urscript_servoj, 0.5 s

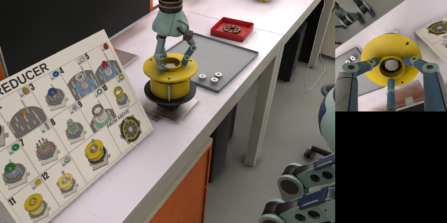R joints -21 27 100 -5 44 -6, 455 177 157, 0 0 -100, 87 50 0, 60, tips 0 -37 146, 33 19 146, -33 19 146. Torso joints 253. Base. Camera -3 918 657, 42 -67 -61, -85 -53 0
servoj([-0.3612, 0.4747, 1.7468, -0.0837, 0.7752, -0.1079])
rq_move(147)
set_thumb([0.000, -0.037, 0.146])
set_index([0.033, 0.019, 0.146])
set_middle([-0.033, 0.019, 0.146])
set_torso([0.253])
set_base([0.000, 0.000, 0.0000])

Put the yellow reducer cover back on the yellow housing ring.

servoj([-0.3613, 0.4859, 1.7459, -0.0848, 0.7645, -0.1065])
rq_move(174)
set_thumb([0.000, -0.026, 0.144])
set_index([0.019, 0.011, 0.142])
set_middle([-0.020, 0.012, 0.142])
